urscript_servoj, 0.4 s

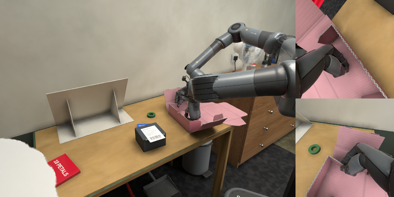R joints 93 62 -117 96 -114 33 -53, 588 -164 65, 12 52 -84, 70 -64 -30, 0, tips 16 36 123, 24 51 125, 6 51 124, -13 42 57. L joints 76 25 -91 96 77 -71 -135, 504 -80 25, 44 -41 -80, 59 -55 60, 0, tips 16 -37 123, 24 -49 123, 6 -45 121, -13 -51 121. Torso joints 615. Base. Camera 291 859 592, 41 -82 -41, -90 -43 -3
servoj([1.6252, 1.0908, -2.0405, 1.6817, -1.9863, 0.5843, -0.9262]) # right
rq_move(255) # right
set_thumb([0.016, 0.036, 0.123]) # right
set_index([0.024, 0.051, 0.125]) # right
set_middle([0.006, 0.051, 0.124]) # right
set_ring([-0.013, 0.042, 0.057]) # right
servoj([1.3288, 0.4295, -1.5905, 1.6672, 1.3411, -1.2468, -2.3507]) # left
rq_move(255) # left
set_thumb([0.016, -0.037, 0.123]) # left
set_index([0.024, -0.049, 0.123]) # left
set_middle([0.006, -0.045, 0.121]) # left
set_ring([-0.013, -0.051, 0.121]) # left
set_torso([0.615])
set_base([0.000, 0.000, 0.0000])

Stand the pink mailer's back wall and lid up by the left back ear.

servoj([1.6171, 1.0810, -2.0466, 1.6641, -1.9532, 0.5777, -0.9632]) # right
set_thumb([0.020, 0.055, 0.116]) # right
set_index([0.023, 0.041, 0.121]) # right
set_middle([0.006, 0.043, 0.120]) # right
set_ring([-0.013, 0.043, 0.057]) # right
servoj([1.3218, 0.4167, -1.6001, 1.6463, 1.3337, -1.2372, -2.3530]) # left
rq_move(254) # left
set_thumb([0.017, -0.041, 0.122]) # left
set_index([0.024, -0.052, 0.124]) # left
set_middle([0.006, -0.053, 0.124]) # left
set_torso([0.614])
set_base([0.000, 0.000, 0.0005])
